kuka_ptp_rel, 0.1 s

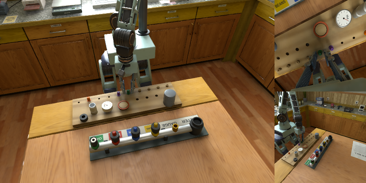R joints -47 18 -60 141 29 34 -27, 324 -44 49, 0 0 -100, -16 -99 0, 29. Torso joints 352. Base. Camera 976 -139 694, -69 15 -71, 23 97 -2

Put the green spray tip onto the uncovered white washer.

PTP_REL {A1 0.29, A2 0.20, A3 0.27, A4 -0.07, A5 0.25, A6 -0.03, A7 -0.22}
